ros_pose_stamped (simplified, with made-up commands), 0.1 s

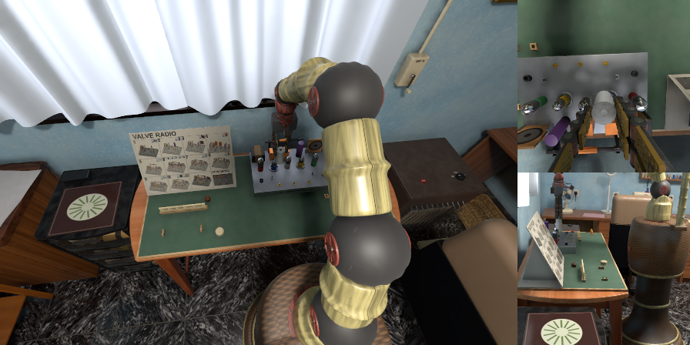R 651 -65 224, -3 0 -100, 11 99 0, 36. Base. Camera 50 174 959, 56 -13 -82, -23 -97 0
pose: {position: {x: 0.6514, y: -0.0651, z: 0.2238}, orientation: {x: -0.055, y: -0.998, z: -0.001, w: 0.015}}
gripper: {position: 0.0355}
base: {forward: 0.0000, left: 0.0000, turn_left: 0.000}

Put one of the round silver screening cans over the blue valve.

pose: {position: {x: 0.6689, y: -0.0497, z: 0.2113}, orientation: {x: -0.055, y: -0.998, z: -0.005, w: 0.014}}
gripper: {position: 0.0272}
base: {forward: -0.0001, left: 0.0000, turn_left: 0.000}
